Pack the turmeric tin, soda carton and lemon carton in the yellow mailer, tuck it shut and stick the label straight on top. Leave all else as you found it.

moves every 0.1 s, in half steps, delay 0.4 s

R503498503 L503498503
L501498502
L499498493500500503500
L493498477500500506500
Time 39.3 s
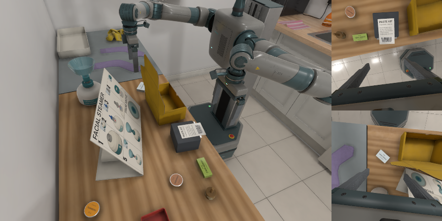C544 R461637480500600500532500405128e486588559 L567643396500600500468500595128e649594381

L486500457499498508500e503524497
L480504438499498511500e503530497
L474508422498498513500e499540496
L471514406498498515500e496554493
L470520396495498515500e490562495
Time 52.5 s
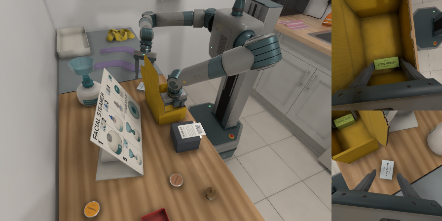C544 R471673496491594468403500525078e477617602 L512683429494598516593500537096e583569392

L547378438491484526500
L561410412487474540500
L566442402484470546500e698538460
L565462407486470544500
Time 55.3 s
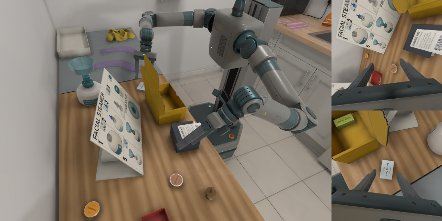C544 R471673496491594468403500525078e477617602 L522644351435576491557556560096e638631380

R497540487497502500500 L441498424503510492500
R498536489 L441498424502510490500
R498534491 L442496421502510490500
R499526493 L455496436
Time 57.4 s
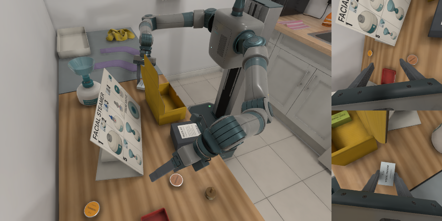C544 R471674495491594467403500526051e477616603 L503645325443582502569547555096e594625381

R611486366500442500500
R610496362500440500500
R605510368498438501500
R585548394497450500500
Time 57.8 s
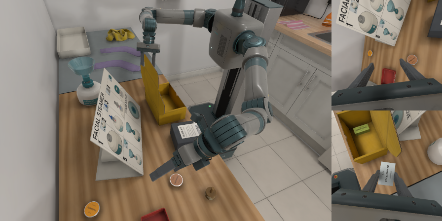C544 R482658489498594466400500506051e476608593 L504644325443582502569547555096e594625381

R560586426497466500500
R532612461
R514614485
R506600498
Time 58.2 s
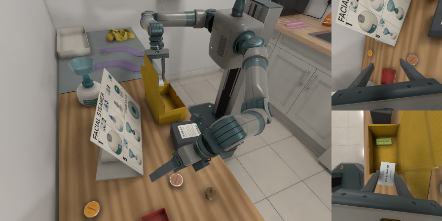C544 R499658467509594468404500473051e480609569 L503645325443582502569547555096e594625381

R503578503
R503548503 L503496503
hold
hold
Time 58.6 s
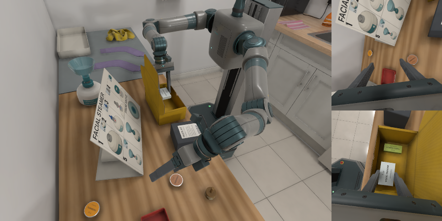C544 R505675460513594468407500463051e482621565 L503645325443582502569547555096e594625381

hold
hold
R501498502500500500512 L490494525510476499484
R501490502 L478494548520454499500
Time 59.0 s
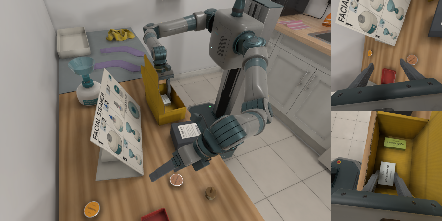C544 R505683460513594468407500463051e482624565 L503645325443582502569547555096e594625381

R501446502 L468492570530432498500
R500396506 L463492580536420498500
R496356517 L462490587538416498500
R489346536501500502500 L462492587540414500500
R477366574504502502500 L462492587541414499500
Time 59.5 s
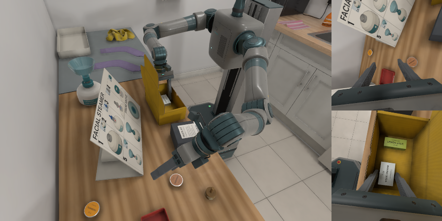C544 R505682460513594468407500463063e482624565 L501644328444583499561543567080e595628381

R463394609507502502500 L460492588541412499500
R452422637508502503500 L461492590540412497500
R447440652510502502500e480456623 L463490585537418497500
R447448658511502504500 L476494564527440498500
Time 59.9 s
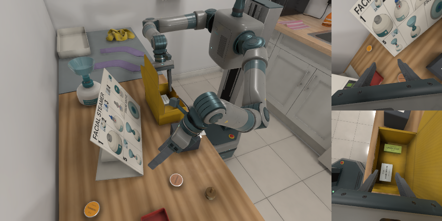C544 R504662462512594468407500463063e480610568 L495643341447584490523526594080e592634383

R448452659511504504500 L488494537
R448454659511504504500 L498498515507486499500
R448454659511504504500
R445454662513504502500
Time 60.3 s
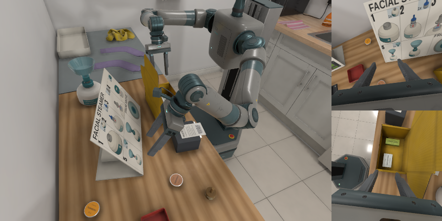C544 R496649483510595472406500465063e477602587 L489643355454587485478505597080e582636387

R445454662513502502500
R445454662511502504500
R448456654510502502500
R464468614
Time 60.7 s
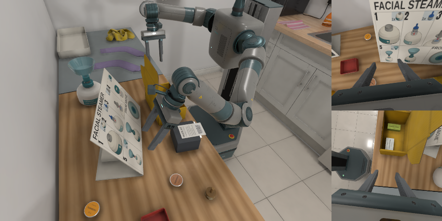C544 R488642507507597477406499467063e477598608 L488643357456588485468500595080e581636388

R478482567506502500500
hold
hold
hold
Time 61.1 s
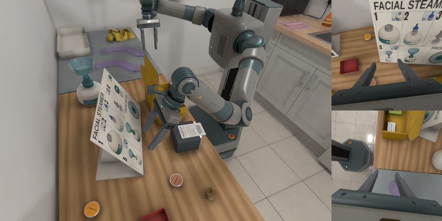C544 R479634532506598481405499468063e481595626 L488643358456588485469500595080e581636388

hold
B502503500
B508512500
B517524500
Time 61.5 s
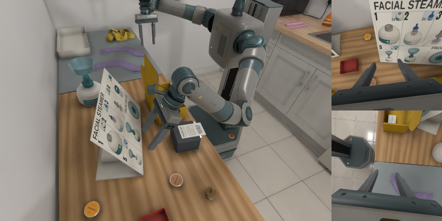C544 R477633537505598483405500469063e482595628 L488643357456588485469500595080e581636388

B525536500
B531545500
B534549500
B534550500
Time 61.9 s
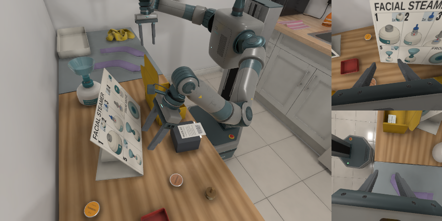C544 R477633535505598483405500469063e480595623 L487641355455588484469501595080e579636383

B532546500
B527539500
B520528500
B511516500
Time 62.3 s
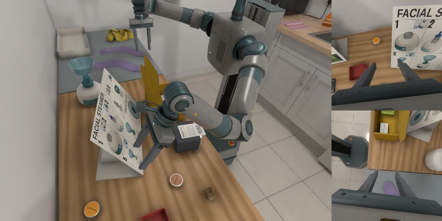C544 R470633511506599484405500469063e474595600 L480643332456588485469500595080e573636360

hold
hold
R504498505
hold
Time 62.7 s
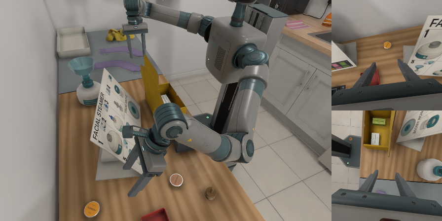C544 R465633494505599484405500469063e470595586 L475643314456589486469500595080e568636345

hold
hold
hold
hold
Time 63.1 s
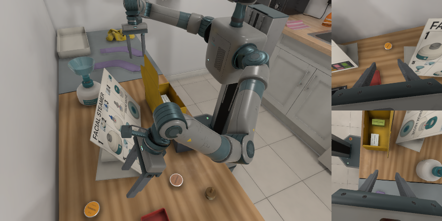C544 R465633495505598483405500469063e469595585 L476642316455588485469500595080e568636345

hold
hold
hold
L469528498
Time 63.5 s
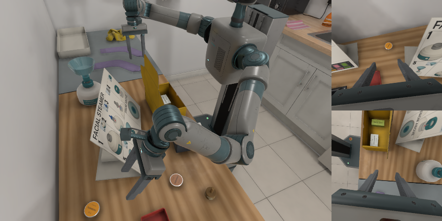C544 R465633494505598484405500469063e469595585 L475643315456588485469500595080e568636345

L437556494
L409584490
L396594487
L396596484
L400596486
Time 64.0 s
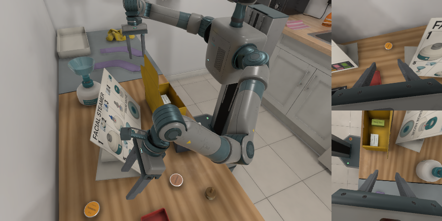C544 R465633494505598484405500469063e469595585 L474644314456588485469500595080e566637346

L412594487
L429590488
L452566491
hold
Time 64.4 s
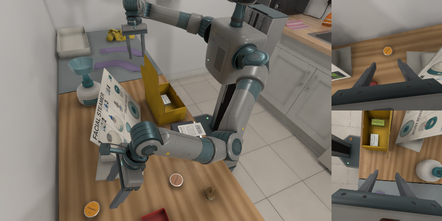C544 R465633494505598484405500469063e469595585 L458659312456589486469500595080e555639353

hold
hold
hold
hold
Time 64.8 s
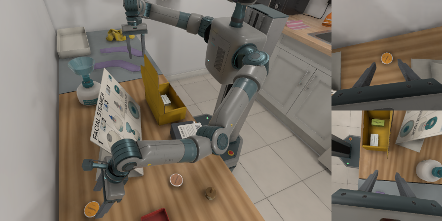C544 R465633494505598484405500469063e469595585 L446673310456589486469500595080e548639357

L490520498
L481542493
L474556491
L474552491
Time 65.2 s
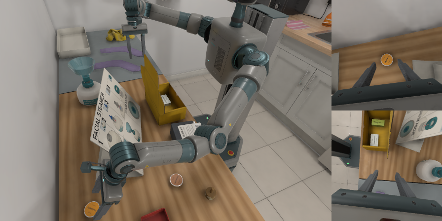C544 R465633494505598483405500469063e469595585 L446674310456588485469500595080e548639358

L482534495
hold
hold
hold
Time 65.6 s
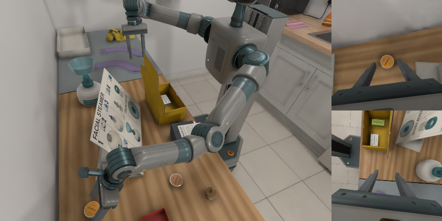C544 R465633494505598484405500469063e469595585 L442681308456589486469500595080e544639360

hold
L503498503500500500464
hold
hold
hold
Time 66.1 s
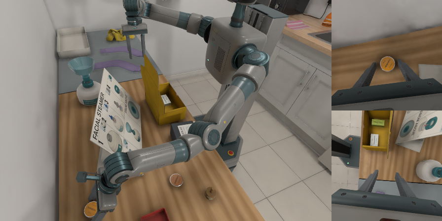C544 R465633494505598484405500469063e469595585 L441683308456588485469500595080e543638361

L505492503
L521460508
L539422514
L558392521
L569380525501500502500
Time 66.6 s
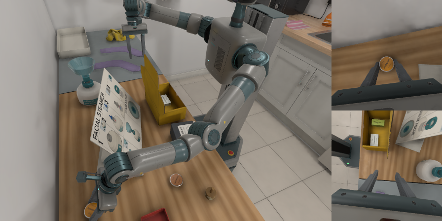C544 R465633494505598483405500469063e469595585 L441683308456588485469500595053e543638361

L577380528
L582386530
L587388530
L586396528
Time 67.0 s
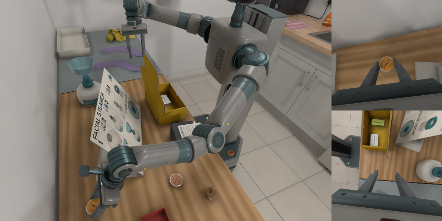C544 R465633494505598483405500469063e469595585 L446673310455588485468501595053e550640356

L565424523
L539456514
hold
hold
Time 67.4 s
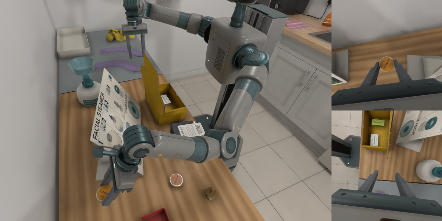C544 R465633494505598483405500469063e469595585 L459655314455588485468500595053e558639351

hold
hold
hold
B499500500
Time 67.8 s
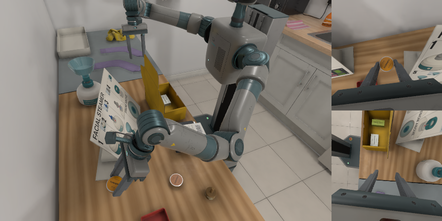C544 R465633494505598484405500469063e469595585 L465648316455588485469500595053e561637349

B493499502
B481497506
B466495511
L510488505 B453493516
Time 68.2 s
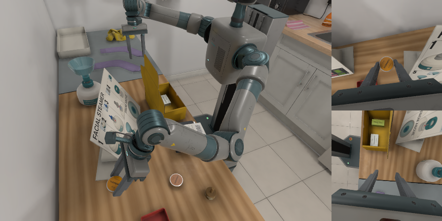C544 R465633494505598484405500469063e469595585 L465648316455588485469500595053e561637349

B444492519
B439491520
B437490520
B439490520
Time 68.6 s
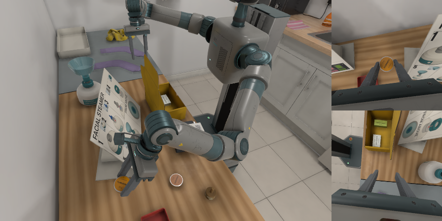C544 R473634495506598484406500467063e478595587 L477648317456588485466500594053e577637353

B444491519
B453493516
L498500501 B464495512
B478497508
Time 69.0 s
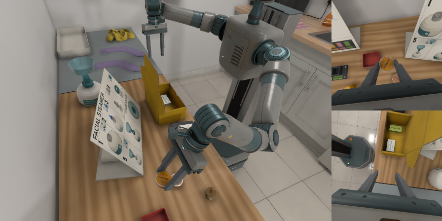C544 R497633500507598484408500461063e496595591 L512648322456588482461500592053e608637364

hold
hold
hold
hold
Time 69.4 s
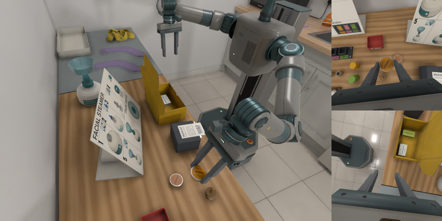C544 R514633504507598484410500457063e507595594 L536647326457588480457500590053e627637371

hold
hold
hold
hold
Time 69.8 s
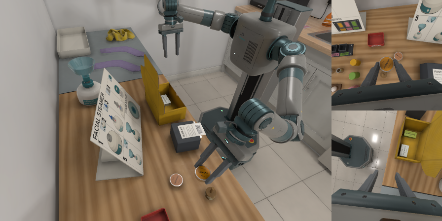C544 R514634503508598485410500457063e507595594 L536648326458588480457500590053e627637371

hold
hold
hold
L487502552
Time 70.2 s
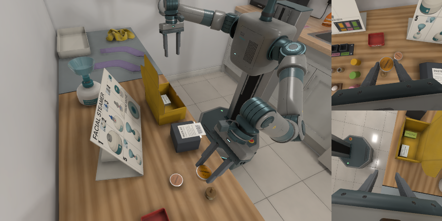C544 R514633504507598484410500457063e507595594 L537648326457588480457500590053e627637371

L470508602
L456512646e481534518
L454512661e490516509
L458512666e496494501
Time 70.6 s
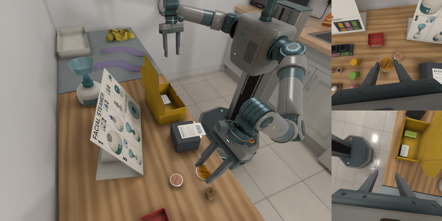C544 R514633503507598484410500457063e507595594 L537648327457588480457500590053e627638372

L461514668e487488502
L465516670e481486503
L471516672e476482504
L471516672e469470504
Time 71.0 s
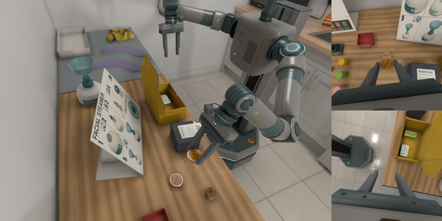C544 R514633504508598484410500457063e507595594 L529650350457588479456501590053e626642373

L470514670502502499500e453470512
L459510668502504499500e432462521
L446508664502506499500e414470536
L434504660e402460544
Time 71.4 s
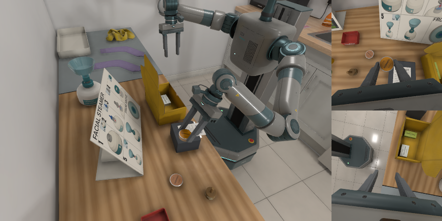C544 R514633504507598484410500457063e507595594 L524653377457588479456500590053e623639374

L428504657502506499500e392466558
L423500653500506500500
L421502652500506500500
L419510648501506502500
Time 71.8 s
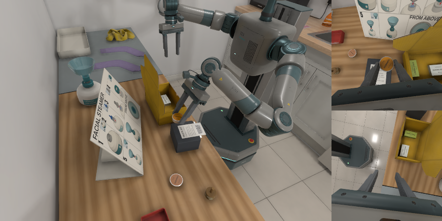C544 R514633504507598484410500457063e507595594 L516655403457588480458500591053e611633378

L424526641501506502500
L441560610
L463592573
L482612538
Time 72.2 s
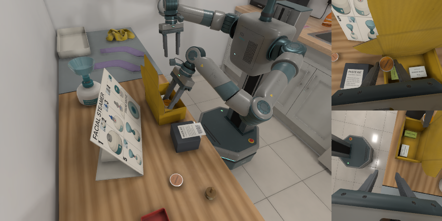C544 R514633504507598484410500457063e507595594 L504655427457589482461500592053e593630391

L493612514e513564513
L501596504e518552505
L503576501e516540502
L504550499
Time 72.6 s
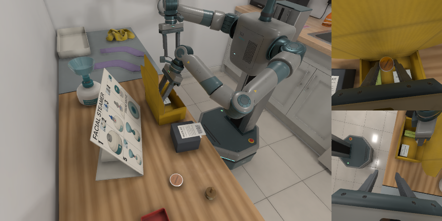C544 R514633504507598484410500457063e507595594 L496667441457589482462500593053e585637401

L503524501
hold
hold
hold
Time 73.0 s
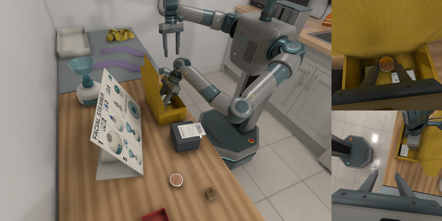C544 R514633504507598484410500457063e507595594 L495681442456588483463500593053e588644401

hold
hold
L503498498
L502498496
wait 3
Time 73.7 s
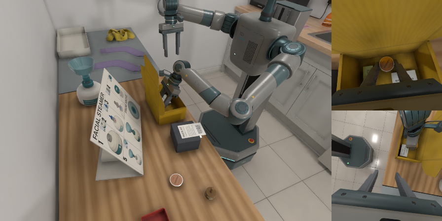C544 R514633504507598484410500457063e507595594 L496682442456588483463500593053e588645401

R460490466504502502493 L503498501500500500512
R421480433509504503500e493474408 L503490501
R386472403513506505500e499444373 L502448499
R374470392516506509500e507436356 L502400496
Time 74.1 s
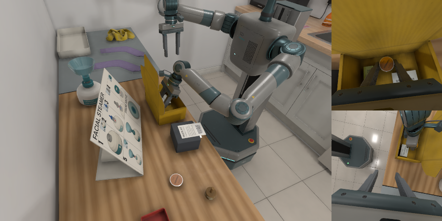C544 R514633504507598484410500457063e507595594 L496682441456588483463500593053e588645401

R374470395516506509500e516436345 L510362493
R376470398514506510500e528438341 L520350491498502501500
R383484405514506510500e536452338 L542364479496524493500e506396459
R390504412512504511500 L561380466492552484500e532390437
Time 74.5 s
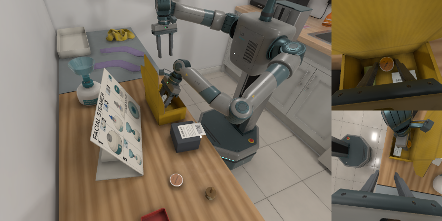C544 R500630492506599490409502459056e507589579 L495677441457588483463500593065e587642401

R418540432508504509500 L580396451489578473500e552396427
R450576459 L591408439488592467500e567394424
R477578484 L581410426487598466500e563398436
R492556498e493532497 L558408415487600466500e552384453
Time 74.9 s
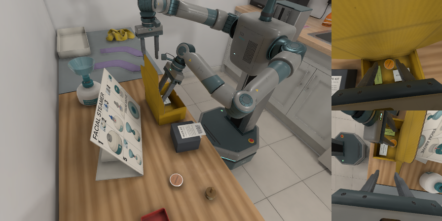C544 R481628476503600498408502462056e511581554 L500655439457589485472503596065e587627395

Re498516497 L523408409488600467500e527372479
L495412407488598467500e495380513
L469424415489596469500e461398546
L451442427489592469500e435416575
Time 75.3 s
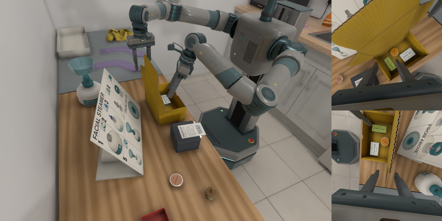C544 R474638471501600500407501463056e512586546 L512641427469595497524511597065e597610384

L443464440488586472500e417426595
L442494453489576476500e417450599
R502496503 L449526464489562483500
L468566478492540491500
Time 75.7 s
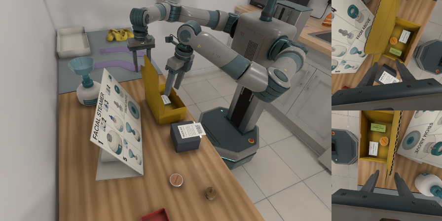C544 R474639471500600500407500463056e512586547 L509629413487599504571507570065e594592388

L484580487
L497566495
hold
hold
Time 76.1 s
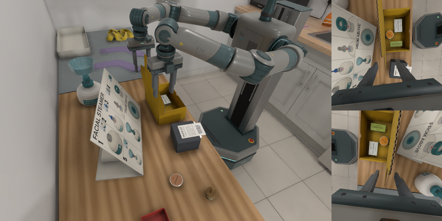C544 R474639471500600500407500463056e512586547 L501631407499600502592500540065e583587401

L502502503
hold
hold
hold
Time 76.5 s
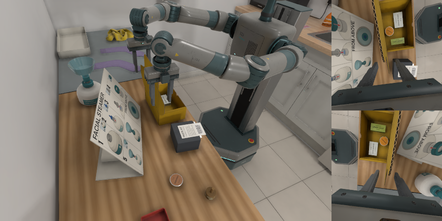C544 R474639471500600500407500463056e512586547 L500639406500600500593500537065e583592400

hold
R503498501 L502498503
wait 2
R503498501500500500460 L501500502499500498460
R504498502500500500460 L501500502499500498460
R504498502500500500460 L501498502500500500460
R504498502500500500482 L504498502500500500475
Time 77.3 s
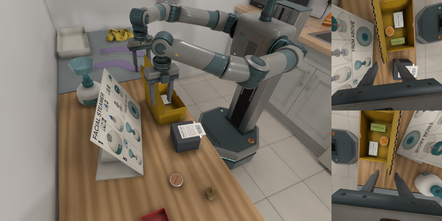C544 R474639471500600500407500463056e512586546 L500639406499600500593500537065e583592400

hold
hold
R504498502500508500500 L505498504500490500500
R511498505501530502500 L509498506500470500500
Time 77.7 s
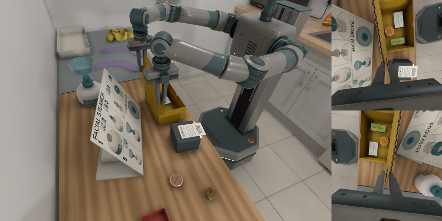C544 R474639471500600500407500463002e512586546 L500639406500600500593500537002e583592400

R521498505501560502500 L517498510500442500500
R529498504501592502500 L522498519500412500500e509500489
R537498501501614502500e503484508 L525496527500386500500e514490486
R540498495500628500500e507472503 L523496535500372500500e516460492
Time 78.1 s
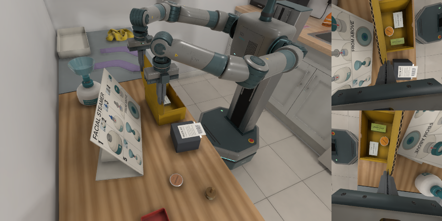C544 R474639471500600500406500465002e512586547 L500639406500600500592500539002e583592400

R540498488500636500500e510470493 L521496542500364500500e516440499
R538498482500640500500 L516496545500360500500e507446507
R535498477500636500500 L510498547500364500500e502458513
R530500477497620502500 L506500542501380504500
